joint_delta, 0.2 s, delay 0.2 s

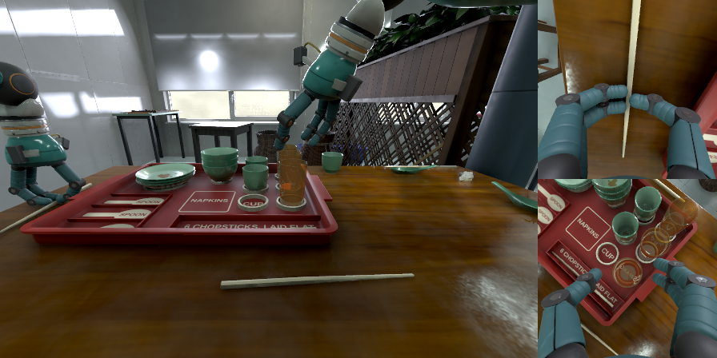R joints 99 58 -63 107 75 -67 118, 571 -52 892, 36 35 -87, 70 -71 0, 71, tips 0 -45 146, 12 44 146, -12 44 146. L joints 95 74 -88 64 -76 69 -74, 586 457 751, 1 -1 -100, 13 -99 1, 2, tips 0 11 129, 12 -8 131, -12 -8 130. Torso joints 391. Base. Head 0 21. Camera 190 0 956, 94 0 -35, 0 -100 0

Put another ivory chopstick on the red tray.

R500500500500500500500501t500499500i500500500m500500500 L522518507516498528505498t500497499i500503499m500503499 B500500500 E500500
